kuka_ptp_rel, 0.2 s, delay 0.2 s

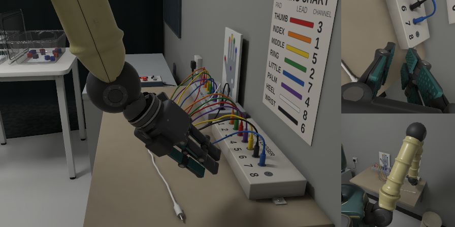R joints 158 20 -26 136 -10 28 125, 603 -503 895, 67 -22 -71, 31 -78 54, 22. Torso joints 525. Base. Camera 242 -920 1219, 52 76 -38, 83 -56 0

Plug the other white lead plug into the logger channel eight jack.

PTP_REL {A1 1.32, A2 -0.03, A3 -0.11, A4 -1.76, A5 -2.58, A6 -10.24, A7 -2.39}
